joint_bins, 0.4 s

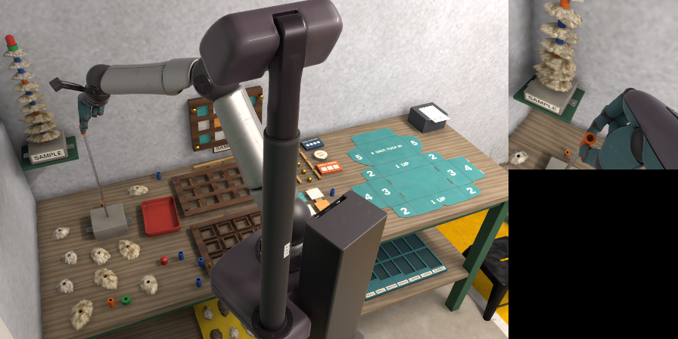R joints -10 34 10 73 -25 36 58, 705 177 407, 11 29 -95, 94 -35 1, 3, tips 16 34 124, 16 60 125, 6 44 65, -10 42 58, -22 41 53. Torso joints 810. Base. Camera -425 540 1152, 57 -52 -64, -67 -74 1

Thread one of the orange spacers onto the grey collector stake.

128 128 128 128 128 127 128 0 127 127 128 128 128 128 128 128 128 128 128 128 128 128 128 128 128 128 128
